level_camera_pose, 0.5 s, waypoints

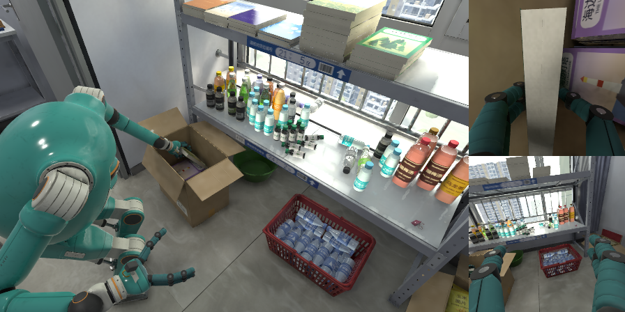R -162 717 382, 77 7 63, 62 9 -78, 126, tips 0 -75 146, 12 74 147, -12 74 147. L -299 1175 1312, 54 71 46, -55 71 -45, 31, tips 0 26 146, 12 -21 146, -12 -21 147. Base. Camera 1511, 0 68 73, 100 0 0
R459679346577507563562509422126t500500500i500500500m500500500 L425794578554571546445571455031t500500500i500500500m500500500 B500500500

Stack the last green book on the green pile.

L426794578554571546445571456020t500499500i500510500m500510500
